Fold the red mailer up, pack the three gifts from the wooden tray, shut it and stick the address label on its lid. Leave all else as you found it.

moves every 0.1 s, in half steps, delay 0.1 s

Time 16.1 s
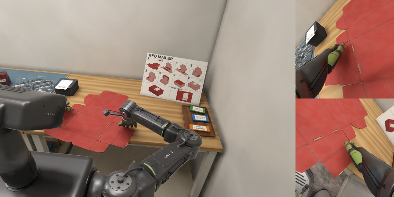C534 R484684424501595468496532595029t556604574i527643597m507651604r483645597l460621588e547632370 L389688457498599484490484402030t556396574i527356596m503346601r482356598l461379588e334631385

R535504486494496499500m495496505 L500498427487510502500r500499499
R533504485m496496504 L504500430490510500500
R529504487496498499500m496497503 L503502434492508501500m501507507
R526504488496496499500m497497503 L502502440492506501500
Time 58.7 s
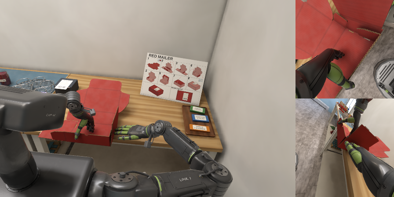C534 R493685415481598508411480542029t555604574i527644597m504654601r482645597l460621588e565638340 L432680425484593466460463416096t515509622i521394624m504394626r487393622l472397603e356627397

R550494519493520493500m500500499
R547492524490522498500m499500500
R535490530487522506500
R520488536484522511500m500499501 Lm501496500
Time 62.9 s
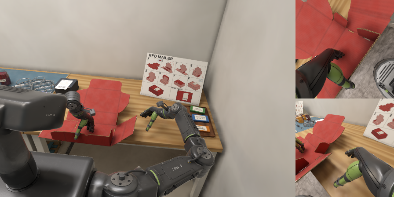C534 R507675447441579483470499595096t517488623i521606624m504606625r487607622l471605602e555639358 L432679425484593466460463416096t515510623i521394624m504394626r487393622l472397603e356627397

Rt499499500
hold
hold
hold
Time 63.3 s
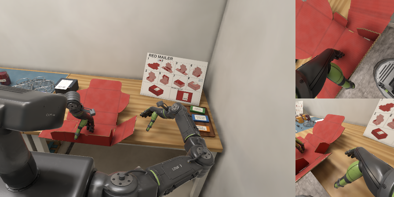C534 R507675448441579483470499595096t515487623i521606624m504606625r487607622l472603603e555639358 L432680425484593466460462417096t515510623i521394624m504393625r487393622l472397603e356627397

hold
hold
Lm501495501
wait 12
Lm501494500
hold
hold
hold
hold
hold
R491500505500500502500
R480504511497500506500
R466510519494500511500 Lt500498500
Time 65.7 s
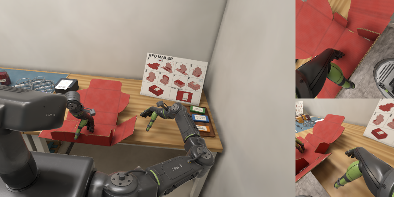C534 R507675448440578483470499595096t515487623i521606624m504606625r487607622l472603603e555639359 L432680425484593466460463416096t515510623i521394624m504394625r487393622l472397603e356627397

R455514527494498513500
R448516530494498513500
R447516527493500515500 Lt500497501i500502501m501496500r500502500l499500500
R446512521492500513500 Lm501497500
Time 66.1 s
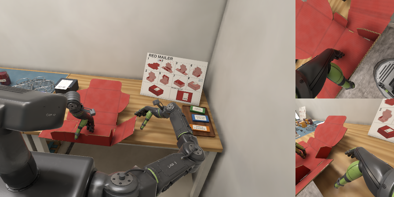C534 R498678453434572478469500595096t515487623i521606624m504606625r487607622l472603603e548643366 L432680425484593466460463416096t515509623i521394624m504394625r487393622l472397603e356627397

R443510515492500509500 L495518493491500505500
R439504510495502507500e479504519 L495518493
R438504506493504505500 L495518493m500497501l500498499
R439500500493502507500 L495518493489500502500m500497501
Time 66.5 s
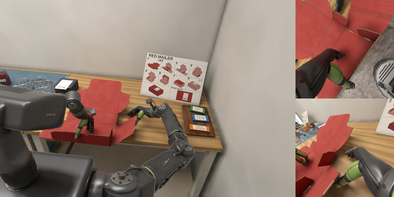C534 R486680456428565475469503595096t515488623i521606624m504606625r487607622l472603603e542646371 L432680425483592466460462417096t515510623i521396625m504394625r488395622l472399604e357626397

R444500495492502509500 L497518493
R456496482487504514500 L497518493491500505500m500498501
R469490468483504519500
R481484458482504525500t501500500
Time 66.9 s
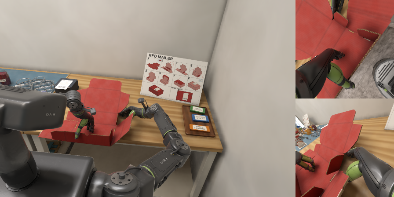C534 R474680455423558472471508595096t514488623i521606624m504606625r487607622l472603603e539647373 L432680425483592465460461417096t515510623i521396625m504395625r488395622l472397603e357627398

R485482455483504530500
R489484458484504532500t502500500
R490484464486504534500t502500500e515524470
R491480470488506534500i500498501
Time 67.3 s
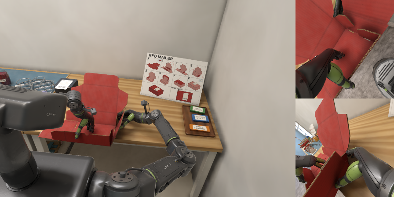C534 R471676446412536468472515595096t514488623i521607624m504606625r487607622l472603603e544652366 L432680426483592465460461417096t515510623i521396625m504396625r488395622l472397603e357626398

R490474474490508533500t503500500i500497501
R487468480493512527500i501497501 Lm500496501
R483468483494516521500i501497501
R474476487498518514500e504524474
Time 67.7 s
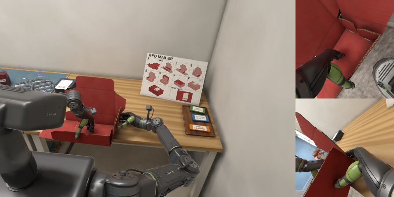C534 R469670441405512473475516595096t515487623i520605624m504606625r487607622l472603603e547657359 L432680426483592465460461417096t515510623i521396625m504396625r488395622l472397603e357627398

R465486492501516508500
R460498495502512502500t501501500i501500500
R460510497500512500500
R462522500500510500500t502503501 Lm500495500
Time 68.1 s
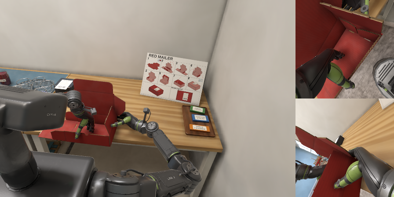C534 R464667440401505484485515598096t515486622i521604625m504606625r487607622l472604603e548660355 L432680425483592465460461417096t515509623i521396625m504397625r488395622l472397603e357627398

R467528503500508500500t500505501 Lm501494500
R476528512498508498500i500501500 Lm501494500
R484524522498510498500t497507502i500502499l498499501 L495518493491502503500
R494514534500512498500t496507502l498499501 Lm501494500
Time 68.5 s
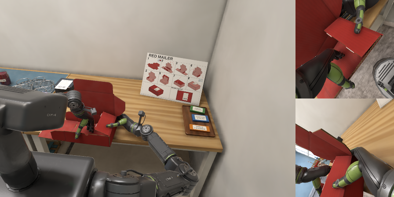C534 R459671442401505491492515598096t521487622i522603625m504606625r487607622l473606601e545663356 L432680425483592465460461417096t515509623i521396625m504397625r488395622l472397603e357627398

R503508541500514498500t493506501
R508508546502514498500t490506501
R509508544502514498500t489505500
R509508540502514498500t488504500i499500500 Lm500494501
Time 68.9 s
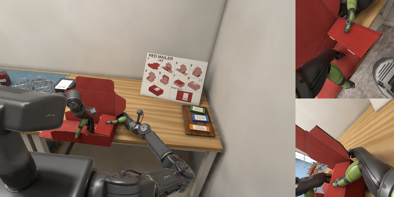C534 R459672450400504499500516599096t522489623i522606624m504606625r487607622l471604602e542664359 L432680425483592464460460417096t516509623i521396625m504396625r488395622l472397603e357627398

R508510534500512498500t487505500l501500500
R505514521500508498500t487504500
R503516507503504496500t487505500 L495520493m501493500
R502518498t486505500
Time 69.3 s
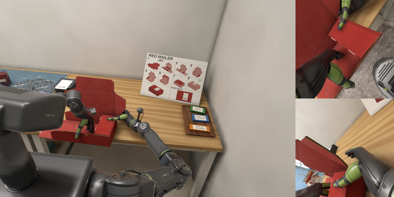C534 R460672456400504507507517598096t519488622i521606624m504606625r487607622l472604602e540663361 L432679425483592464460460417096t516509623i521396625m504396626r488395622l472397603e357627398

R501518496
R501518496t484505500
Rt483505499
Rt482504499
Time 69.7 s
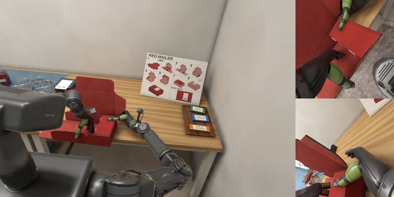C534 R460672455400504507508517598096t520490623i521606624m504606625r487607622l472604602e541663361 L432679425483592465460461417096t516509623i521396625m504396625r488395622l472397603e357627398

hold
Rt482504499
Lt499497501
Rt481505498
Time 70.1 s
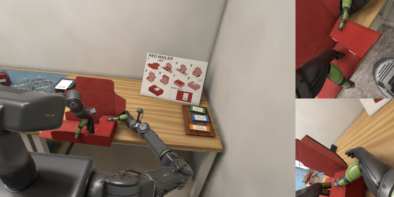C534 R460672455400504508508518598096t518490623i521606624m504606625r487607622l472604602e542663361 L432679425483592465460461417096t516509623i521396625m504396625r488395622l472397603e357627398

Lt499497500
Rt480505498
Rt484504499 Lt499498500m500493499
Rt488504499
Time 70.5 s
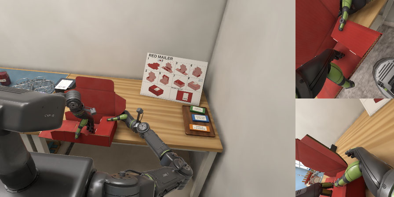C534 R460672455400505508508518598096t515490623i521606624m504606625r487607622l472604602e542663361 L432679425483592465460461417096t516507623i521396625m504396625r488395622l472397603e357627398

Rt490505500
Rt487506499
Rt493504500
R501516504504500499500t490505500 Lm501493501
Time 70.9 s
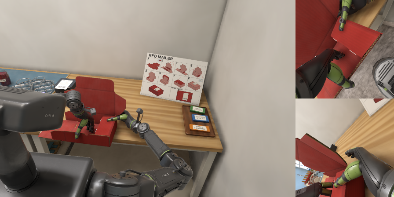C534 R460673455400505508508517598096t517488623i521606624m504606625r487607622l472604602e542663360 L432680425483592464460460417096t515508623i521396625m504395624r488395622l472397603e357627398

Rt490505500
Rt490505500
Rt492505500
Rt493504500 Lm501493500
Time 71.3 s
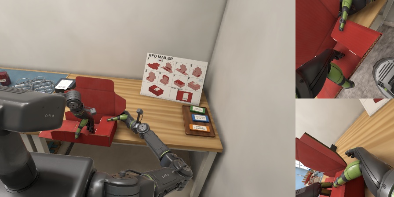C534 R460673455400505508509517598096t519488622i521606624m504606625r487607622l472604602e541663360 L432679425483592465460461417096t515508623i521396625m504396625r488395622l472397603e357627398

Rt493504500
R502510502 L495518493493500503500t499500500i500498499m501491500r500498500l500499499
L495514491498500500500t499500500m501490500
L494508487505502497500t500501500
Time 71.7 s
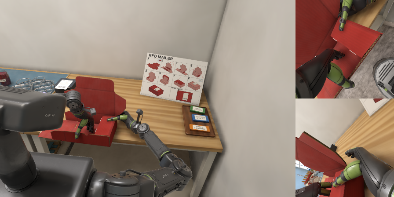C534 R460673455400504508508517598096t521488622i521606624m504606625r487607622l472604602e541664360 L432679425483592465460461417096t515508623i521397625m504395626r487394622l472397603e357627398

L494498485511504494500t500499500
L494480485514504490500t499492503i500507500m500507500r500510500l500505503
L496452487512504492500t499493502i500509500m500517500r500512500
L500432490509506495500i500510499r500511500l500505502
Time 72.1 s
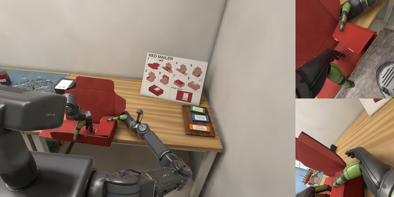C534 R460674455400504508508517598096t521487622i521606624m504606625r487607622l472604602e541664360 L431677423488596475456472414093t515505624i521402626m504394626r488399622l472401605e352627396

L507432493505510497500t500501499i500502499m500510499l500503501
Rt492505501 L515446494503516496500t500502500i500501500m500504500r500503500
L523470498503524494500t500498500i500502500m500500499r500502500l500502501
L527486498503532492500t501484502i500508501m500502500l500501501
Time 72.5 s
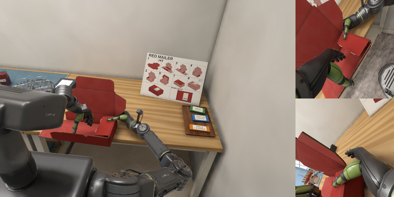C534 R460674455400504508508517598096t521488622i521606624m504606625r487607622l472604602e541664360 L433664422488597480447477418082t515504624i521408625m504407625r488407622l472406607e351621396

L528492501504536490500t500496500i500501500e506502503
L530492501504536490500t500499499i500498500
L530494501506534491500t500499500i500499500m500502500
L531494499506534491500t500501499i500498500m499500500
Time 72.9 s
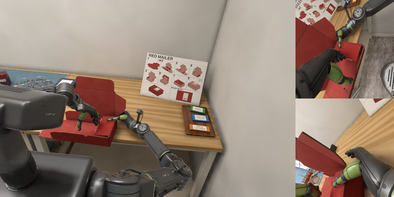C534 R460673455400504508508517598096t522488622i521606624m504606625r487607622l472604602e541664360 L440662422490599486426483434073t515498625i521410626m504409625r488408622l472406608e352622396

L531494499504536490500
L529494499504536490500
L528494501506534491500
L530494501506534491500
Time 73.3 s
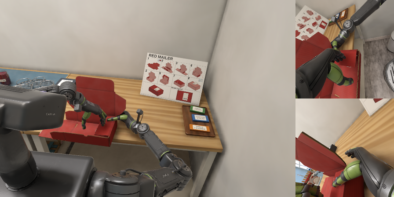C534 R460674455400504508508517598096t522488622i521606624m504606625r487607622l472604602e541664360 L447661423494599492411491456074t515498624i521409626m503409625r488408622l472407608e355624397

L528494501504536490500
L529494499504536490500
L528492501506534491500
L528492501506534491500
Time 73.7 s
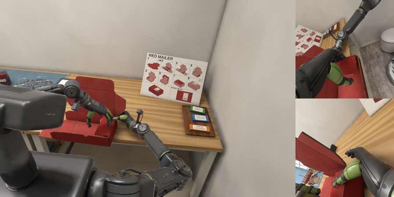C534 R460674455400504508508517598096t522488622i521606624m504606625r487607622l472604602e541664360 L453660423499600496402498481074t515498624i521409626m503409625r488408622l472407608e359627398

L528494501506534491500
L524496500505532493500
L518496501503524494500
L512496500501514496500
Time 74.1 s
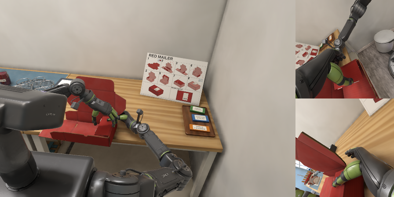C534 R460674455400504508508517598096t522488622i521606624m504606625r487607622l472604602e541664360 L459659424505600499400505505074t515498624i521409626m503409625r488408622l472407608e366630400

hold
hold
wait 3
L496498499
hold
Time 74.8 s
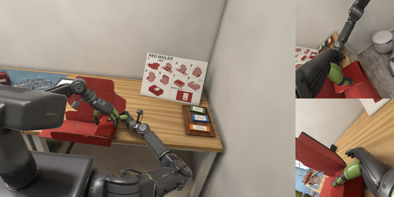C534 R460674455400504508508517598096t522488622i521606624m504606625r487607622l472604602e541664360 L461659424506600499401506509074t515498624i521409626m503409625r488408622l472407608e368631400

hold
hold
L500506500502502502500t500495500i500504500m501505500r500505500l500504501
L500516502501502506500e506496501
L502530500502502511500i500504500e510496502
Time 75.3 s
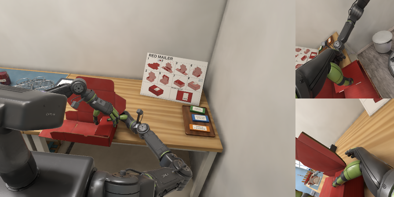C534 R460674455400504508508517598096t522488622i521606624m504606625r487607622l472604602e541664360 L460659424505600500401505510073t515497624i521410626m504409625r488409622l472408608e368631400

L502538500502502513500t500493500i500502500m500501500r500505500l500505501
L502544500502500513500t500495500i500504500m500505500l500506500
L502542498502500511500t500495500i500504500r500505500l500505500
L500534498501500508500i500504500m500505500
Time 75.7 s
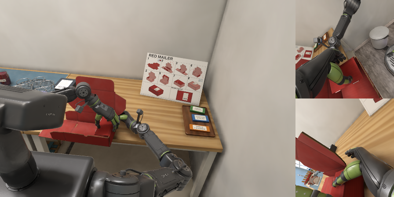C534 R460674455400504508508517598096t522488622i521606624m504606625r487607622l472604602e541664360 L461668424496600501401496511061t515490624i521414626m504414625r488415622l472415609e371631400

L498524500501500506500t500493500m500501500
L496520499t501483498i500508499m500504499
L494520499t501475496i500513499m500506499r500505500l500504500
L496520499t502472493i500515498m500508498
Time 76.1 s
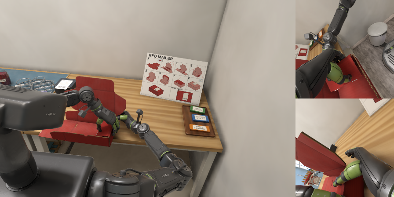C534 R460674455400505508509517598096t521489622i521606624m504606625r487607622l472604602e541664360 L461674424491600502401491511051t515484624i521419625m504418625r488418622l472417609e372633400

L494522499498500498500t501483496m500508498
R500502502 L496522499499500494500t502488497i500515497m500512498r500505499l500507500
R500498502 L496522499499500494500t501492499r500506499l500507500
R501492504 L494524499499500496500t501494499i499513498r500503500
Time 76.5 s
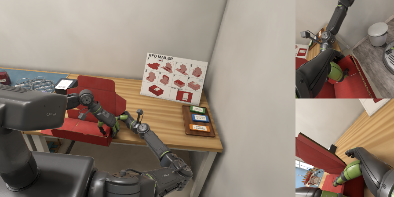C534 R460673455400505508509517598096t520490623i521606624m504606625r487607622l472604602e541664360 L461677424494600501401494511024t515465620i521427624m504425623r488423622l472422609e371636400

R501486504 L498522500499500494500t502492498i499510498m500508499r500503500l500505500
R500486502t497502500 L498518500t502489497i499509498r500503500
R498486502t503500500 L500516498501498496500t502486496i500510498m500508499l500505500
Rt499500500 L500518498t502485495i500511498r500503500l500502500
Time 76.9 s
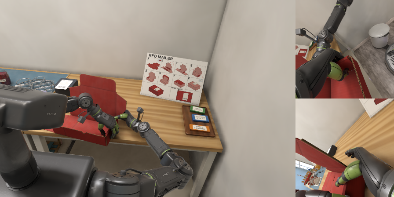C534 R461671456400505508509516598096t513492623i521606624m504606625r487607622l472604602e542662361 L462681424498600501401498511014t516463621i520435623m504433623r488428621l472429609e370639399

Rt499499500 L502518500t501484495r500503500l500502500
Rt498499500 L504520501498500500500i500511497m500506499l500502500
Rt502498500 L504522501t501482493i500510497m500505499r500503500
Rt498499499 L506520499t501480492
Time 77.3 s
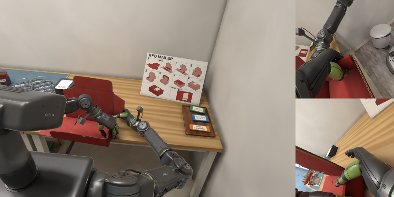C534 R460670456400505508508516598096t515491623i521606624m504606625r487607622l472604602e542662361 L462681424500600501401500510013t517464622i521436624m504435623r488432621l472432609e371640399

Rt498499499 L509520497
Rt495500499 L509520497i499510497r500503499l500502500
Rt500499500 L507520495
R500500498t501500500 L507514497
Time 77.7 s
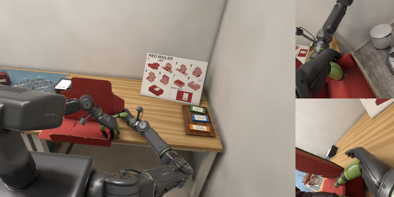C534 R460670456400505508509516598096t516489622i521606624m504606625r487607622l472604602e542662361 L464683424500600500401500510013t516463622i521435624m504435624r488434621l472434609e372641399

L507514497
Rt494502500
hold
Rt494503500 L503514496
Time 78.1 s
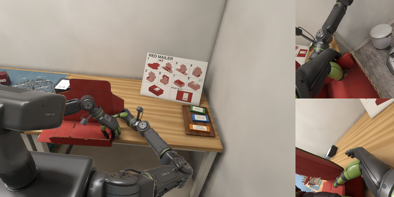C534 R460670456400505508509516598096t518488622i521606624m504606625r487607622l472604602e542662361 L465683424500600500401500510013t517463622i521435624m504436624r488436620l472435609e373641399

Rt498502500
Rt496502500
Rt497501500
Rt497502500
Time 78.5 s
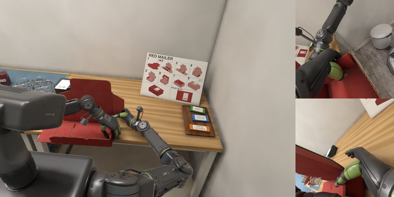C534 R460670456400505508509516598096t516490622i521606624m504606625r487607622l472604602e542661361 L465683424500600500401500510013t517463622i521435624m504436624r488436620l472435609e373641399

hold
Rt499501500
Rt497501500
hold
Rt497502501 L503512496
L503510496
L503506496
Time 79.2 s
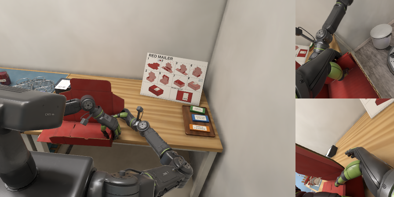C534 R460670456400505508509516598096t516491622i521606624m504606625r487607622l472604602e542662361 L465683424500600500401500510013t517463622i521435624m504436624r488436620l472435609e373641399

Rt501500500 L503500496e500492502
Rt497500499 L501498496
Rt496500499 L501496496
Rt497500500 L501494496t501481492i500514496m500507498l500501500
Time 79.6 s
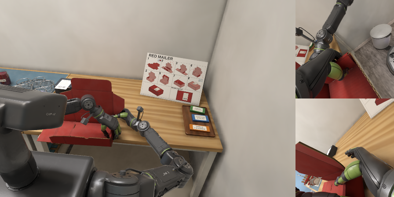C534 R461671457400505508509516598096t517492623i521606624m504606625r487607622l472604602e542662361 L465682424500600500401500510012t517462621i521435624m504436624r488436620l472435609e373639399

Rt499500500
Rt501498501
Rt501497500 Lt502483493i499513496m500507498l500501500
Rt500496500 L498496498502500500500
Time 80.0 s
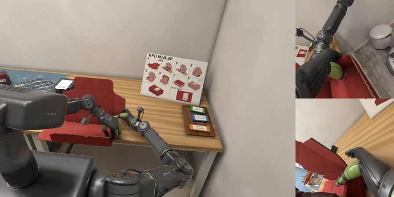C534 R461671456400505508509516598096t514492623i521606624m504606625r487607622l472604602e542662361 L466682424500600500401500510006t516459621i521438624m504438624r488436620l472436609e373639399

Rt498498500
Rt500499500 Lt502482492i499513496m501507498l500501500
Rt501499500
hold
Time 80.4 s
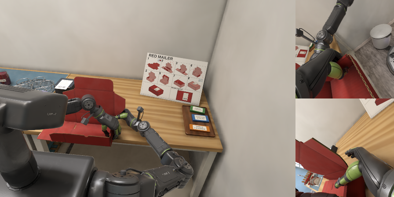C534 R461671456400505508508516598096t514488623i521606624m504606625r487607622l472604602e542662361 L466682424500600500401500510005t516459621i521439624m504439624r488436620l472437609e373639399

Lt503481492i500513496m500507497l500501500
hold
L496496497
Lt503480491i500514495m500508497l500501500
